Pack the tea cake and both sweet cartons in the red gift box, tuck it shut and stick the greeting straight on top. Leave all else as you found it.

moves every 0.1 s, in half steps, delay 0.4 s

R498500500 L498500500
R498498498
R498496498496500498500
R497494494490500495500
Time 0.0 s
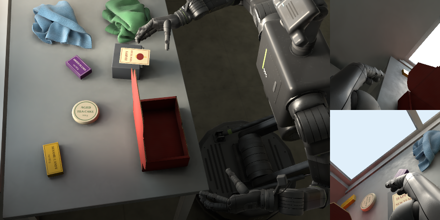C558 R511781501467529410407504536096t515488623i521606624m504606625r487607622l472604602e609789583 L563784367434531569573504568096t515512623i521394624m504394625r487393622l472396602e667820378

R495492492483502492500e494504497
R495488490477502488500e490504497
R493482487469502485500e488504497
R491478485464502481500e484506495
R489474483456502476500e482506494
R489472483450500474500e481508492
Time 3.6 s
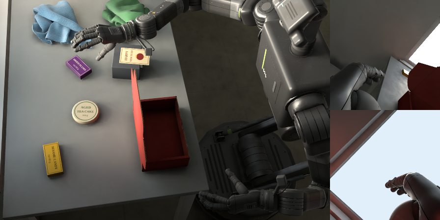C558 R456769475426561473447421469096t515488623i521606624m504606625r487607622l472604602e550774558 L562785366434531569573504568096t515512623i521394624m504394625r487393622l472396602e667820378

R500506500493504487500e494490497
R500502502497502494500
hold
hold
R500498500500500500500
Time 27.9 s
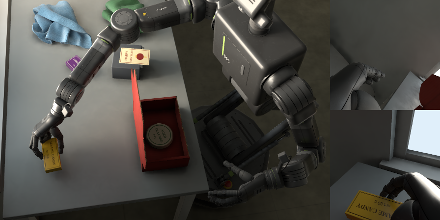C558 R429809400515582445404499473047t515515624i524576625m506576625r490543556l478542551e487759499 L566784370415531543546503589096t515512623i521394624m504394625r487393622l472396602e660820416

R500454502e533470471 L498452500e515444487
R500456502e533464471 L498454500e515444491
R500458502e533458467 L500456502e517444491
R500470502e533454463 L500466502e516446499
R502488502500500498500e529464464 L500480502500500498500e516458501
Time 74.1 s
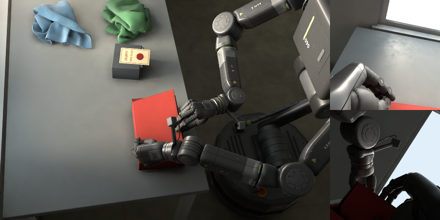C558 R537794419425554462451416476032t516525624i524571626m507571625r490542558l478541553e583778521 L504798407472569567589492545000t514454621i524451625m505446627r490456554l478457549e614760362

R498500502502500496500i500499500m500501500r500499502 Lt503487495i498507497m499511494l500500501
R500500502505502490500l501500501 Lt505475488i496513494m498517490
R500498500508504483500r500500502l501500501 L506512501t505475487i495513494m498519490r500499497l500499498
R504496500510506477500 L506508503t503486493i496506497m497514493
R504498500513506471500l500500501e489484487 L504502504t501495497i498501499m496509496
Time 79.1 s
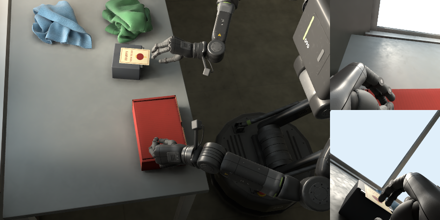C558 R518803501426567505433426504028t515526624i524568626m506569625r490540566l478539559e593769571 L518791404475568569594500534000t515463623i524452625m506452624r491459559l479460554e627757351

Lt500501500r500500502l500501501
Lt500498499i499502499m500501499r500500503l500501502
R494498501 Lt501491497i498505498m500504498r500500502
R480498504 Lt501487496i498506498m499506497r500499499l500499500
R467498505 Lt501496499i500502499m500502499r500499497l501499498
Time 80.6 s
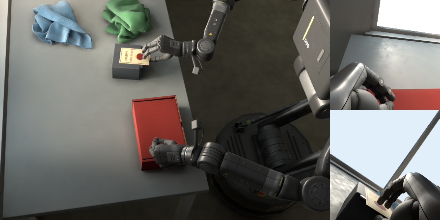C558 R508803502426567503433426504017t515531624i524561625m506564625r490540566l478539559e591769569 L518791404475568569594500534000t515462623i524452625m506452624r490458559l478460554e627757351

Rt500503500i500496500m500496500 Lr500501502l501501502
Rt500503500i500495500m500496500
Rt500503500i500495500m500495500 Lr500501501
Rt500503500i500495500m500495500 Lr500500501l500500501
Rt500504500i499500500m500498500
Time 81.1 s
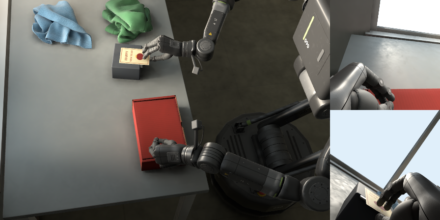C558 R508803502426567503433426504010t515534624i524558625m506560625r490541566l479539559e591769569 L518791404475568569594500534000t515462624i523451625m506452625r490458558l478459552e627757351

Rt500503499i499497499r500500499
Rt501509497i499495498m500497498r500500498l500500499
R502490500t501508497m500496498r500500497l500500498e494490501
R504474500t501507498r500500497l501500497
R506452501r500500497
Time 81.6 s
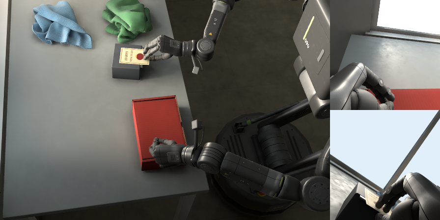C558 R508803502426567503433426504005t515535625i524554626m506555626r490540567l479539559e591769569 L518791404475568569594500534000t515462624i523451625m506452625r490458560l479460554e627757351

R508432501t500505499i498494498m499496498l500501498
R506412501t500506498r500501498l500501498
R504400500t500507498i499495498m500496498r500501498e485460513 L502498500
R503398486t501508497m500495498r500501498l500501498e478460502
R507404464500498500500t501509497i499494498r500501498e471468483
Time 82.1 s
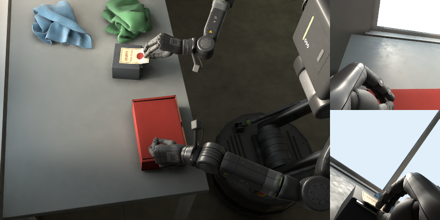C558 R508799502426567503433426504000t515540623i524552625m506553625r490540563l479539557e590766571 L518791404475568569594500534000t515462624i523451625m506452625r490458560l478460555e627757351

R514430433500494500500t501511496m499494497r500501498l500501498e465488459
R518460407500492502500t501512496i498494498r499501498e461506436
R520486387500490502500t501513495i498493497m500493497r499501498l500500498e461520418
R520496383500490502500t501514495r500501498e463522411
R522498383500490502500l500500499e468520407
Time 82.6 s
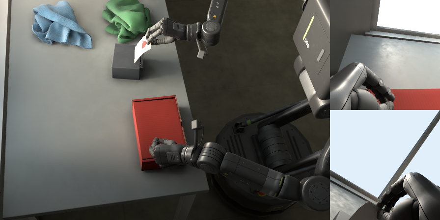C558 R509776499426567503433426504000t515540623i524551625m506552624r490541560l478541554e586758572 L518791404475568569594500534000t515462624i523451625m506452625r490458560l478460555e627757351

R524498386500490502500e474516405
R522498385500490504500e480512404
R522498383500490504500e484510402
R522500385500490502500e490506403
R522500385500490500500e494504403
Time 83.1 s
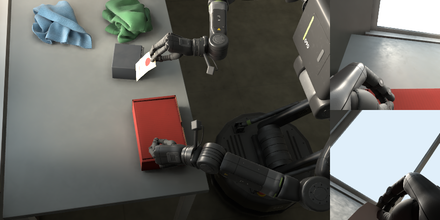C558 R514771472425566497434425498000t515540623i524550625m507552625r490543557l478541551e577761553 L518791404475568569594500534000t515462624i523451625m506452625r490458560l478460555e627758351

R521500389500490502500e500502406
R521504397500490502500e506502412
R517510421500492502500e508502432
R510522457
R505524484
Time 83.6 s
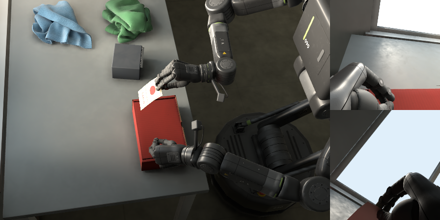C558 R518771445424565492435424493000t515540623i524550625m507552625r490543557l478541551e574764528 L518791404475568569594500534000t515462624i523451625m506452625r490458560l478460555e627757351

R502512498498498500500
R502502502
hold
hold
hold
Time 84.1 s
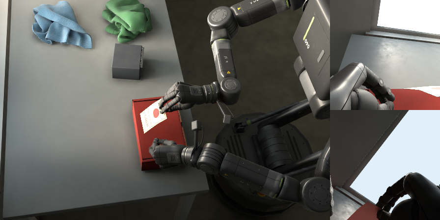C558 R521775425424564488437423489000t515540623i524550625m507552625r490543557l478541551e575765514 L518791404475568569594500534000t515462624i523451625m506452625r490458560l478460555e627757351

hold
R502496504
hold
hold
hold
R502508502496506500500 L502496504500502500500
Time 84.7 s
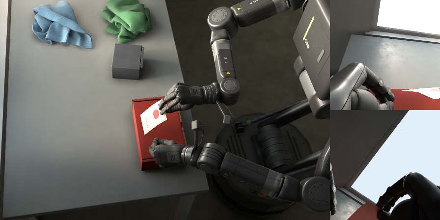C558 R522776425425564487437423489000t515540623i524550625m507552625r490543557l478541551e575765514 L518791404475568569594500534000t515462624i523451625m506452625r490458560l478460555e627757351

R504520500492510499500
R506530501490510499500i498494498m498492496r499500499 L503496506
R508532503492508501500 L503498510
R518534504496504506500 L502498520
R526536504497502508500i498493497m500494497e514520495 L501498530
R534542507497502512500e516522499 L502500542
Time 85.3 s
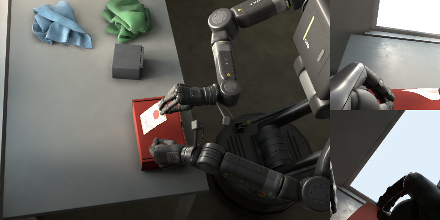C558 R522778425424564487436424493000t515540623i524550625m507552625r490543557l478541551e577767513 L518791404476568569594500533000t515462624i523451625m506452625r490458560l478460555e627757351

R537548509497500514500 L503504554
R536552507497500514500 L505512565
R526548506499500514500 L505518565
R520540504499500512500 L503522554
R514532503499500510500 L501520540
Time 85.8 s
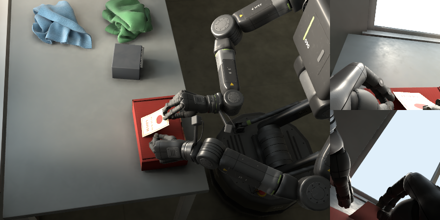C558 R526787426421560488440420499000t515540623i523551625m506551625r489543556l478541551e580772511 L518791409476568569594500533000t515462624i523451625m506452625r490458560l478460555e626759352

R508516503 L502514522
hold
hold
hold
L501496484e503486488
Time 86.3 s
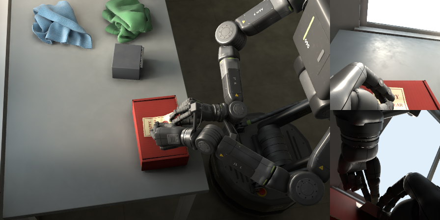C558 R532797427415551487448415500000t515540623i523551625m506551625r489543556l478541551e586779511 L519795422476568569594500533000t515462624i523451625m506452625r490458560l478460555e622765358

R500496502 L503494464
L503494438
R500494502 L504498426
R500492502 L502508428
R500488502500500498500 L500514448
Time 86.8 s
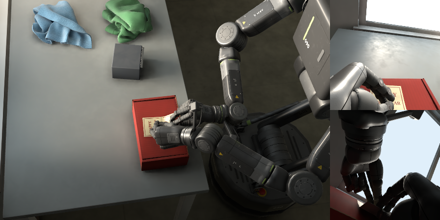C558 R532799427415550487449414500000t515540623i523551625m506551625r489543556l478541551e586780511 L519797423476568569594500533000t515462624i523451625m506452625r490458560l478460555e622765358

R494480501501500494500 L500516472
R486468501501500492500e484480501 L501512490
R480460498501500490500e480474500 L502506500
R476456498501500488500e480474500
R472456498501500488500e480474500
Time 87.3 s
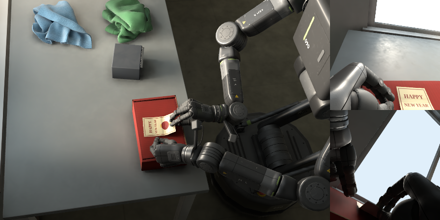C558 R532798427415551487449414500000t515540623i523551625m506551625r489543556l478541551e586779511 L519798407476568569594500533000t515462624i523451625m506452625r490458560l478460555e627760352

R468454497501500488500
R472454498503498488500
R478452498503494490500
R486458501501490494500t500513495
R492466503500490496500
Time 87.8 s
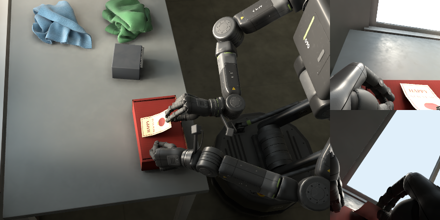C558 R527789426420558487441419500000t515540623i523551625m506551625r489543556l478541551e581774511 L519799405476568569594500533000t515462624i523451625m507452624r490458560l478460555e627760352

R498480504500494498500
hold
R502496502
hold
hold
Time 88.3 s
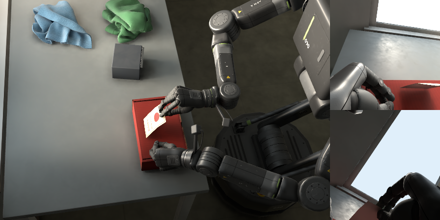C558 R522780425425564484436424495000t515540623i523551625m506551625r489543556l478541551e577768514 L519799405476568569594500533000t515462624i523451625m506452624r490458560l478460555e627760352

R500508502500500502500 L502492502
R502518504 L502480502
R508524505498500504500 L501470508
R518526506497500506500e508512503 L501468514
R530532507497500508500 L500470524
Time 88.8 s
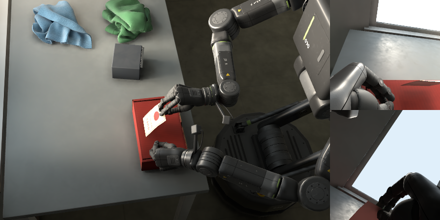C558 R521779425425564484436424494000t515540623i523551625m506551625r489543556l478541551e577768514 L519799405476568569594500533000t515462624i523451625m506452624r490458560l478460555e627760352

R535536509499500508500 L499474532
R536542507497500510500 L500484544
R532544507497500514500 L501494554e483508515
R526544506497500514500 L503508558
R522540506497500512500 L501516556
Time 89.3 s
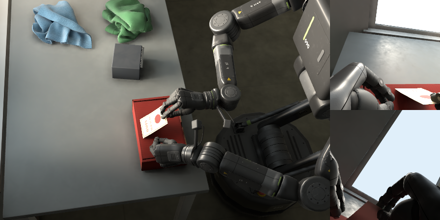C558 R523784426423562483438422495000t515540623i523551625m506551625r489543556l478541551e579771515 L519795406476568569594500533000t515462624i523451625m506452625r490458560l478460555e627759352

R516532503497500510500 L502520546
R510524503e507506493 L501516532
R506512503500500504500 L503510516
hold
R502498502
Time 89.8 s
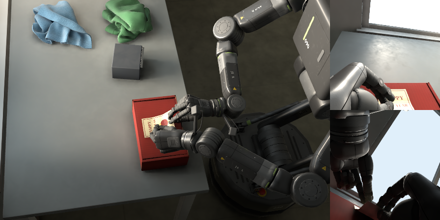C558 R531795427417553482447415497000t515540623i523551625m506551625r489543556l478541551e584778515 L519794419476568569594500533000t515462624i523451625m506452625r490458560l478460555e623762356

hold
hold
L502506502
L502514502
L502518502
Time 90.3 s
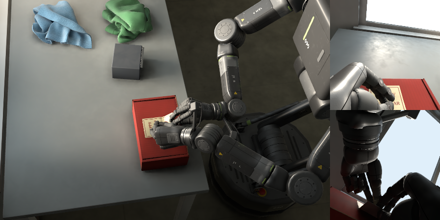C558 R532799427415550481450414497000t515540623i523551625m506551625r489543556l478541551e585779514 L519797423476568569594500533000t515462624i523451625m506452625r490458560l478460555e622764358

Rt500509496i499495498m500495497 L500514502
Rt500503499i500498499m500498499 L496510502
R500496502t500499500i500501500m500501500 L490510499500500498500
R500494502t500499500i500502500m500502500 L478508496m500498501
R500492502t500498500i500502500m500502500 L468508495
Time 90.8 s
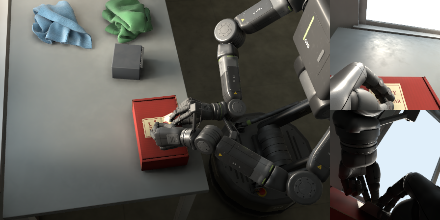C558 R532799427415550482449414497000t515540623i523551625m506551625r489543556l478541551e585779514 L519799423476568569594500533000t515462624i523451625m506452624r490458560l478460555e622765359

R500492502t500498500i500503500m500503500 L464508495t500498499
R498490502t500495500i500507500m500507500r500499501l500499501 L466508495
R498490502t500489500i500512500m500511500r500498504l501499504 L474508496
R500490500t500488500r500499503l501499503 L482508496
R500492500t500490500r500499506l501499506 L490508499
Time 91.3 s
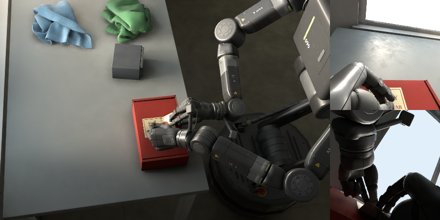C558 R532798427415550482450414497000t515538624i523552625m506553625r489543556l478541551e585779514 L515799423476567570595500533000t515463624i523451625m506456622r490458560l478460555e619765361

R500492500t500494500m500502501
R504492502t501498500r500499505l501499504
R506494503r500500502l500500502
R508496503t501502499r500500502
R510498503t501504499
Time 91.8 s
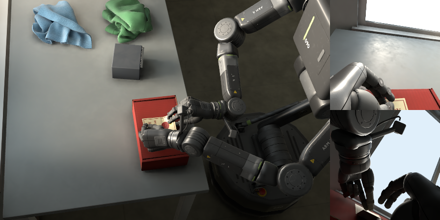C558 R531797427415550482450414497026t514523624i523564625m506564625r490541561l478540555e584778514 L509800422476568570594500533000t516464624i523452625m506457621r490458560l478460555e615763363

R510496503t501505499
R512496503t501505500l501500500
R514496503t501505500
R516496503t501505500
R520496504t500505499
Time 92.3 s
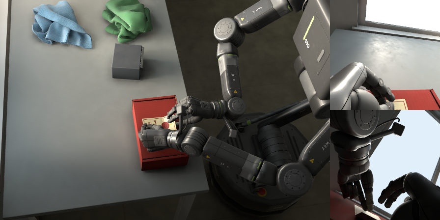C558 R531796427415550482450414497029t515521624i523565625m506565626r490540566l478539559e584778515 L508800422476568570594500533000t516464624i523452625m506457621r490458560l478460555e615763363

R522496502
Rt499502500
hold
R500498502
hold
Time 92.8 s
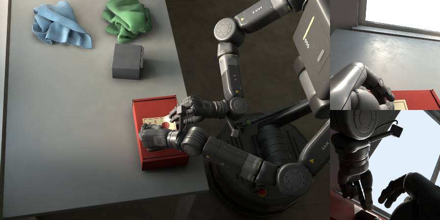C558 R534796428415550481450414497024t516527624i523565625m506565626r490540566l479539560e584779515 L508800422476568570594500533000t516464624i523452625m506457621r490458560l478460555e615763363

hold
R507498507
R517500513502500498500
R522500524506502499500
R521502532510502497500
R517512532510502497500e496500524
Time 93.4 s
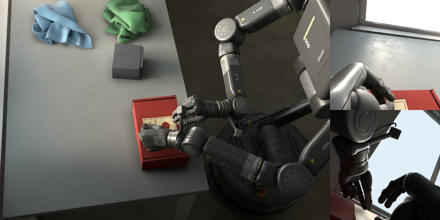C558 R535796428415550482450414497022t515529624i523565625m506565626r490540566l479539560e585779515 L509800422476568570594500533000t516464624i523452625m506456621r490458560l478460555e615763364

R512524525508500499500
R505528514 L506506501
R499526506502500500500 L512506503
L526506506e517502487
R502504500 L539506509e526504482
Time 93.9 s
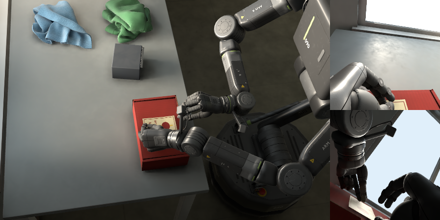C558 R540798434416553485448415493022t515529624i523565625m506565626r490540566l479539560e585780520 L509800422476568570594500533000t516464624i523452625m506456621r490458560l478460555e615763364

L551508510e534510479
L555508511t501493498i500503499m499503499e536514479
L557508511t501487496i499506498m499506497r500500499l500500499e536512479
L555510513t501487495i498509497m499511496r499499498l500499498
L553508511t501496499i499503499m500503499r499499497
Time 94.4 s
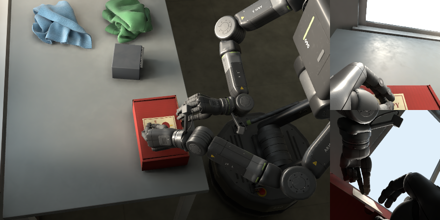C558 R540802435416553486448415491022t515529624i523565625m506565626r490540566l479539560e586781521 L513799422475568569594500533000t515463623i523452625m506451624r490458560l478460555e617764361

L551506510t500502501i499500500m500499501l500499498
L547506510t500500501m499499500r500500499l501500500
L543506510t500499500i500503499m499505499r500501501l501501501
L536508507i500500499m499502499r500501502l501501502
L526506506
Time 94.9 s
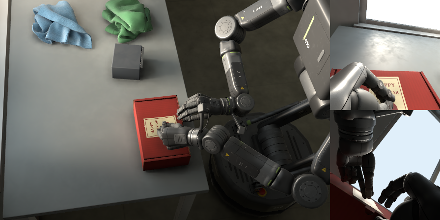C558 R540802435416553486448415491022t515528624i523565625m506565626r490540566l479539560e586782521 L526800424475568569594500533000t515461623i523453625m507452624r490458558l478459553e626766356

Lr500500501
L508506503r500500501
hold
Ll500500501
hold
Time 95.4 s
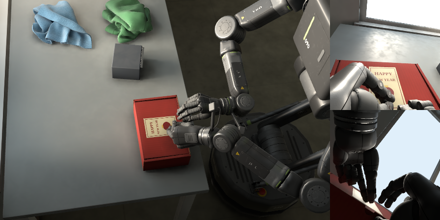C558 R540802435416553486448415491022t515528624i523565625m506565626r490540566l479539560e586782521 L533800426476568569594500533000t514462624i523454624m506450625r490458559l479460554e632768354

R504498504t500501500 L504498500
R509494507 L504484498
R517486515t500495500i500506500m500506500 L507468489t501499499i501495501m500499499r500500501
R524476524t500490500i500510500m500510500 L514450475t501505500i502488502m500491501r500500502l500500501
R529466537 L528446456t501511501i502481502m500482501r500500503l500500502
R530456547e490486541 L539448437t501513501i501479501m500482501
R528450553e488482545 L544452428r500500502l500500502
R524450550e488484541 L542456429i500492499r500500502
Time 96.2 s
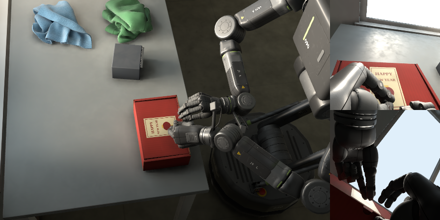C558 R542801436416553486448415491024t515528624i523566625m506567626r490540566l479539560e586782522 L534797425476568569594500533000t514463624i523453624m506451625r490458560l478460555e633766353

R519460542e493490534 L535464443
R514470529e496492522 L525472460r500501501l501500501
R508482519 L516482477r500501501
Ll501501501
hold
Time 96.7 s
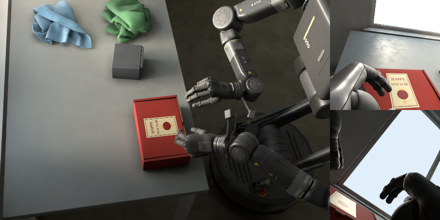C558 R549791446416553486448415491041t515519624i523575625m506575626r490540566l479539560e584779532 L543786410476568569594500533030t515476625i524431626m506431625r490459564l478460558e644754342

hold
hold
R502498502
hold
L500500502
hold
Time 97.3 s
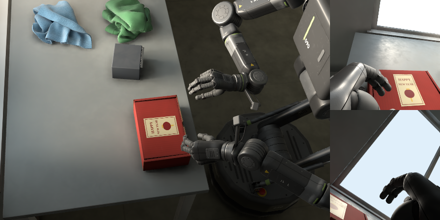C558 R550787450416553486448415491042t515519624i523575625m506575626r490540566l479539560e583778536 L546782404476568569594500533031t515476625i524430626m506430626r490460566l479461559e650749339

hold
hold
hold
hold
hold
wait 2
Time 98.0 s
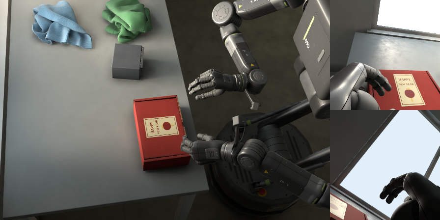C558 R550787450416553486448415491042t515519624i523575625m506575626r490540566l479539560e583778536 L546782404476568569594500533031t515476625i524430626m506430626r490460566l479461559e649749339

hold
hold
hold
hold
hold
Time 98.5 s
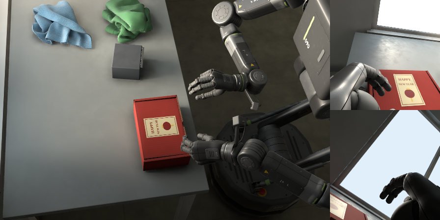C558 R550787450416553486448415491042t515519624i523575625m506575626r490540566l479539560e583778536 L546782404476568569594500533031t515476625i524430626m506430626r490460566l479461559e649749339

done
